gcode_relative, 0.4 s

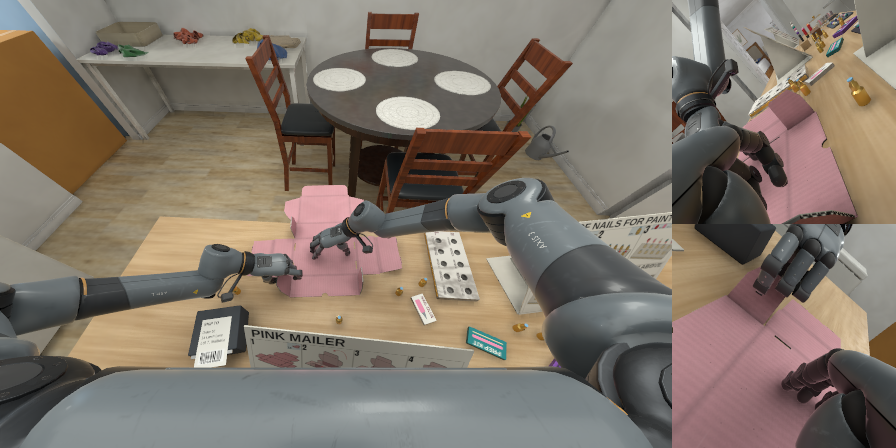R 495 17 17, 0 2 -100, -3 100 2, 96, tips 17 -10 122, 29 106 123, 6 107 124, -18 107 121. L 393 150 43, 6 -26 -96, -20 94 -27, 24, tips 17 -19 108, 26 -74 109, 6 -44 75, -13 -40 67. Base. Head 0 54. Camera 119 -1 719, 58 0 -81, 0 -100 0

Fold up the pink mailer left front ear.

T2 G91 G1 X1.0 Y-44.1 Z2.8 A0.0 B0.0 C0.0 S23.4
